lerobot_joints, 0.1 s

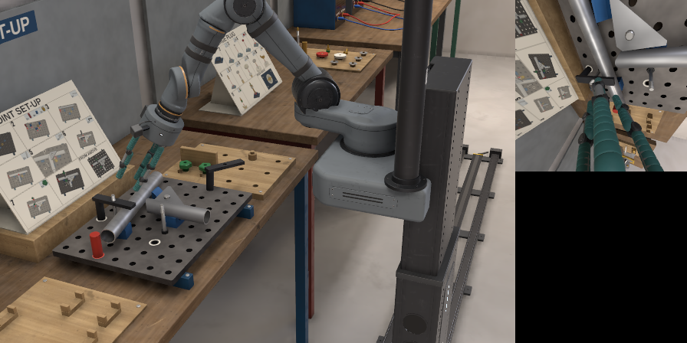R joints 10 -42 29 120 73 -4 17, 629 203 167, 48 22 -85, -71 -48 -52, 48. Torso joints 860. Base. Camera -300 1414 917, 38 -81 -45, -91 -41 -4
{"j1.pos": 10.4, "j2.pos": -41.7, "j3.pos": 29.2, "j4.pos": 120.3, "j5.pos": 72.7, "j6.pos": -4.1, "j7.pos": 17.0, "grip.pos": 38, "t1.pos": 859.7, "forward.pos": 0.0, "left.pos": 0.0, "turn_left.pos": 0.0}

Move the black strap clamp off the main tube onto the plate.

{"j1.pos": -1.8, "j2.pos": -33.7, "j3.pos": 35.3, "j4.pos": 115.2, "j5.pos": 81.0, "j6.pos": -22.1, "j7.pos": 20.3, "grip.pos": 38, "t1.pos": 859.7, "forward.pos": 0.0, "left.pos": -0.1, "turn_left.pos": 0.0}
